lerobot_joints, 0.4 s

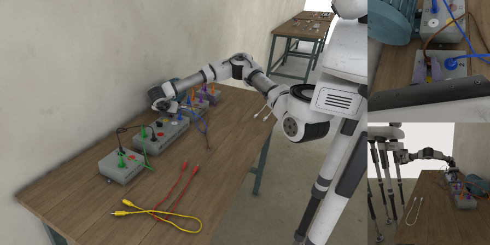R joints 41 104 -106 95 -112 101 128, 817 -106 76, 19 -67 -71, -97 -26 -1, 12. Torso joints 593. Base. Camera 229 742 646, 44 -73 -52, -85 -52 0
{"j1.pos": 40.6, "j2.pos": 104.0, "j3.pos": -105.8, "j4.pos": 95.4, "j5.pos": -112.4, "j6.pos": 100.6, "j7.pos": 128.0, "grip.pos": 11, "t1.pos": 593.0, "forward.pos": 0.0, "left.pos": 0.0, "turn_left.pos": 0.0}

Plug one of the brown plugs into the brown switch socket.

{"j1.pos": 40.6, "j2.pos": 103.9, "j3.pos": -105.8, "j4.pos": 95.3, "j5.pos": -112.4, "j6.pos": 100.5, "j7.pos": 128.0, "grip.pos": 22, "t1.pos": 593.5, "forward.pos": 0.0, "left.pos": 0.0, "turn_left.pos": 0.0}
